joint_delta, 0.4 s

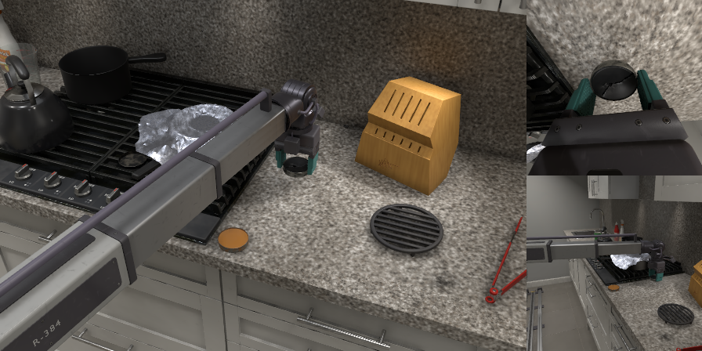R joints 12 214 214 0 -90 -12, 861 -165 62, 0 0 -100, 0 -100 0, 66. Torso joints 693. Base. Camera -206 -526 871, 74 31 -60, 38 -93 -1

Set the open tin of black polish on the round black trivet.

R500500500500500500495 T504 B500500500
